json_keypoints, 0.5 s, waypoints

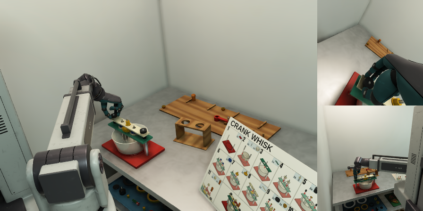R 383 517 1007, -1 1 -100, 99 14 -1, 22, tips 14 28 122, 24 64 122, 5 66 123, -8 29 69, -17 30 60. Base. Camera -40 -710 1701, 42 78 -47, 84 -52 -11
{"arm": {"points": [384.1, 515.6, 1127.3, 362.4, 513.6, 1007.5, 403.7, 519.6, 1007.2], "thumb": [13.9, 28.0, 121.9], "index": [24.3, 64.1, 122.4], "middle": [5.5, 65.5, 122.6], "ring": [-7.9, 28.9, 69.4], "little": [-16.5, 29.8, 60.3]}, "base": [0.0, 0.0, 0.000]}

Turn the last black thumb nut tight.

{"arm": {"points": [384.5, 515.4, 1127.9, 376.8, 526.0, 1007.9, 393.4, 505.2, 1008.0], "thumb": [16.8, 44.3, 117.6], "index": [23.0, 57.6, 120.8], "middle": [6.1, 59.2, 120.0], "ring": [-7.8, 27.9, 64.1], "little": [-16.7, 30.7, 57.4]}, "base": [0.2, -0.2, 0.000]}
